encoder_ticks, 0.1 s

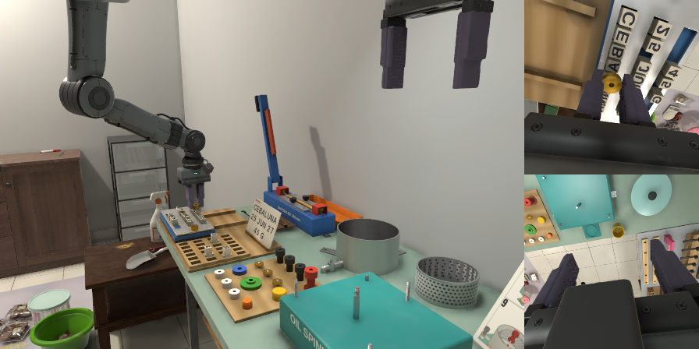R joints -27 118 4 127 -55 5 137, 340 -413 460, 0 0 -100, 0 -100 0, 94. L joints -13 0 32 82 -20 -70 84, 275 421 83, 0 0 -100, -100 -10 0, 24. Torso joints 734. Base. Camera -26 -740 455, 41 88 -23, 90 -43 -2
1738,3392,2093,3493,1425,2108,3602,94,1899,2048,2407,2981,1816,1257,3001,24,734,0,0,2048

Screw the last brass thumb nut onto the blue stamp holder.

1737,3393,2094,3493,1425,2109,3602,94,1939,2034,2527,2948,1855,1248,3052,16,734,0,0,2048
